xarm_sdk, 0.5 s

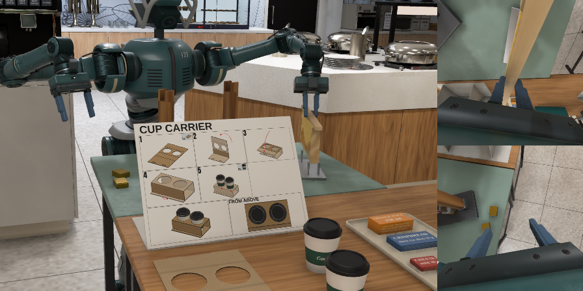R 387 -428 218, 40 9 -91, 23 -97 0, 78. L 587 294 200, 34 -21 -92, 53 85 1, 22. Base. Camera 1906 -881 572, -82 51 -27, 52 85 3
right.set_servo_cartesian([386.6, -427.9, 217.6, 180.0, -24.4, 13.0])
right.set_gripper_position(606)
left.set_servo_cartesian([587.1, 293.6, 199.9, 179.6, 23.6, 147.5])
left.set_gripper_position(169)
base.move(0.0, 0.0, 0.0)

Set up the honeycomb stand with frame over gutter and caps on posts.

right.set_servo_cartesian([386.2, -428.3, 217.6, 180.0, -24.5, 13.0])
left.set_servo_cartesian([560.7, 171.8, 244.1, 179.7, 24.1, 131.8])
left.set_gripper_position(67)
base.move(0.1, -0.1, 0.0)
